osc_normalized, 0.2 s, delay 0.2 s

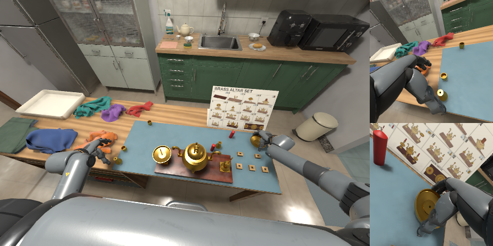R 589 -440 22, 5 -1 -100, 100 2 5, 95, tips 17 -15 121, 28 96 124, 6 97 125, -16 90 121. L 351 448 153, 12 -23 -97, -87 -48 0, 96, tips 17 17 119, 30 -110 121, 6 -112 122, -18 -111 119. Base. Camera 124 9 772, 60 7 -80, 11 -99 0

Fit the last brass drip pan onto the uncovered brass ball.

[0.003, -0.002, 0.061, 0.008, -0.002, 0.000, -0.68, 0.000, 0.000, 0.000, 0.000, 0.000, 0.000, 0.000, 0.000, 0.000, 0.000, 0.000, 0.000, 0.000, 0.000, 0.000, 0.000, 0.000, 0.000, -1.00, 0.000, 0.000, 0.000, 0.000, 0.000, 0.000, 0.000, 0.000, 0.000, 0.000, 0.000, 0.000, 0.000, 0.000, 0.000]
